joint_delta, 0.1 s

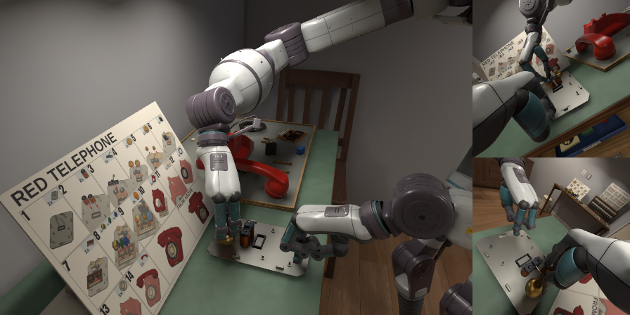R joints 78 34 -78 81 91 -50 -39, 742 -32 51, 0 3 -100, 26 97 3, 8, tips 20 42 153, 34 69 154, 9 73 154. L joints 34 40 -41 113 35 -44 10, 624 79 24, 20 -18 -96, -75 60 -27, 0, tips 30 -54 100, 25 -62 154, 8 -54 93. Torso joints 523. Base. Camera 925 523 503, -31 -84 -44, -94 34 1

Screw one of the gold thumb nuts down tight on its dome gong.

R504522471552374569722492t501506499i499498499m500497499 L501497496492498499498500t500499500i499493501m500500500 B500500500
